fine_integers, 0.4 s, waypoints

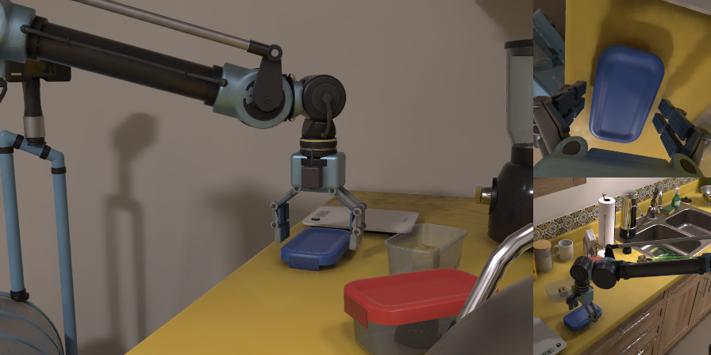R 402 615 22, 0 0 -100, 71 71 0, 120. Camera 1247 146 304, -90 40 -17, 40 91 -1
40233,61539,2232,-12035,-28986,-57,11964

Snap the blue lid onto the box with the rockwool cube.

40262,61599,1401,-12036,-28984,-47,11964
